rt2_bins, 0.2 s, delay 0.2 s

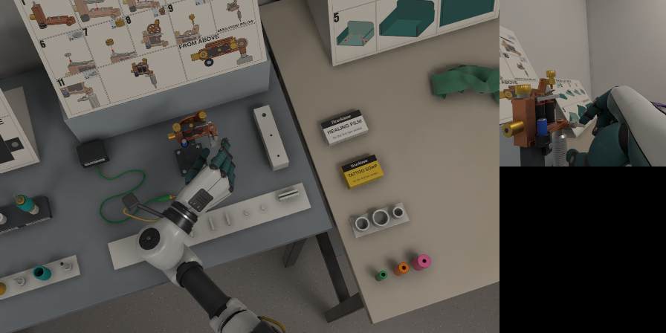R 515 -465 144, 45 -78 -43, -45 -61 65, 22, tips 15 22 124, 15 74 126, 6 44 74, -10 41 66, -21 39 59. Base. Camera 200 -209 1327, 19 -22 -96, -75 -66 0

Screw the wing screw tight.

0 133 135 125 128 128 128 196 128 128 128 128 128 128 128 128 128 128 128 128 128 128 128 128 128 128
